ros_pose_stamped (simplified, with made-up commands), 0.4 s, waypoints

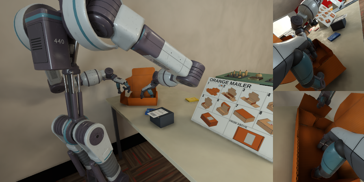R 629 -38 22, 2 1 -100, 18 98 1, 77, tips 21 8 153, 30 104 154, 6 105 154. L 555 148 97, 2 -27 -96, -9 96 -27, 35, tips 23 -19 139, 24 -96 140, 8 -55 93. Base. Camera -433 -581 481, 82 50 -29, 50 -86 -9
right_pose: {position: {x: 0.6291, y: -0.0383, z: 0.0223}, orientation: {x: 0.088, y: 0.996, z: 0.004, w: 0.009}}
right_gripper: {position: 0.0766}
right_thumb: {thumb_x: 0.0214, thumb_y: 0.0075, thumb_z: 0.1525}
right_index: {index_x: 0.0299, index_y: 0.1039, index_z: 0.1542}
right_middle: {middle_x: 0.0060, middle_y: 0.1051, middle_z: 0.1541}
left_pose: {position: {x: 0.5551, y: 0.1479, z: 0.0968}, orientation: {x: -0.045, y: 0.990, z: -0.135, w: 0.002}}
left_gripper: {position: 0.0354}
left_thumb: {thumb_x: 0.0228, thumb_y: -0.0194, thumb_z: 0.1393}
left_index: {index_x: 0.0235, index_y: -0.0959, index_z: 0.1402}
left_middle: {middle_x: 0.0083, middle_y: -0.0546, middle_z: 0.0925}
base: {forward: 0.0000, left: 0.0000, turn_left: 0.000}

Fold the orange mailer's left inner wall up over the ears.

right_pose: {position: {x: 0.6310, y: -0.0405, z: 0.0044}, orientation: {x: 0.088, y: 0.996, z: 0.004, w: 0.013}}
right_gripper: {position: 0.0738}
right_thumb: {thumb_x: 0.0211, thumb_y: 0.0117, thumb_z: 0.1529}
right_index: {index_x: 0.0299, index_y: 0.1050, index_z: 0.1547}
right_middle: {middle_x: 0.0059, middle_y: 0.1053, middle_z: 0.1549}
left_pose: {position: {x: 0.5663, y: 0.1107, z: 0.1113}, orientation: {x: -0.092, y: 0.986, z: -0.137, w: 0.008}}
left_gripper: {position: 0.0330}
left_thumb: {thumb_x: 0.0226, thumb_y: -0.0213, thumb_z: 0.1386}
left_index: {index_x: 0.0228, index_y: -0.0960, index_z: 0.1404}
left_middle: {middle_x: 0.0083, middle_y: -0.0545, middle_z: 0.0933}
